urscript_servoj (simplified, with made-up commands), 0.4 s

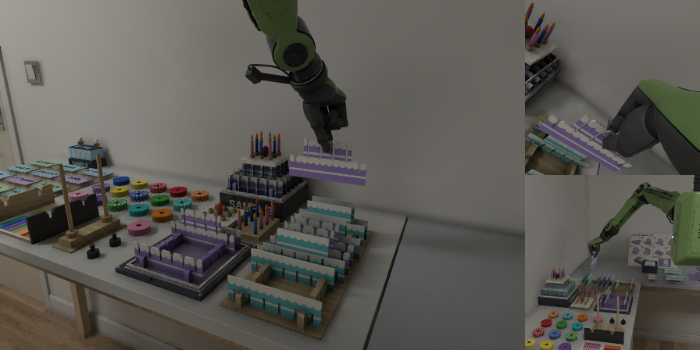R joints -55 118 80 -6 119, 529 -575 216, 9 -19 -98, 98 -15 12, 0, tips 15 40 124, 16 53 126, 6 44 67, -10 42 59. Torso joints 844. Base. Camera -161 -729 367, 88 37 -29, 39 -92 0
servoj([-0.9561, 2.0641, 1.4019, -0.1108, 2.0810])
rq_move(255)
set_thumb([0.015, 0.040, 0.124])
set_index([0.016, 0.053, 0.126])
set_middle([0.006, 0.044, 0.067])
set_ring([-0.010, 0.042, 0.059])
set_torso([0.844])
set_base([0.000, 0.000, 0.0000])

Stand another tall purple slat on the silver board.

servoj([-0.9359, 2.0236, 1.5199, -0.2197, 2.0424])
set_thumb([0.016, 0.047, 0.122])
set_index([0.017, 0.046, 0.123])
set_ring([-0.010, 0.041, 0.060])
set_base([0.000, 0.000, 0.0001])
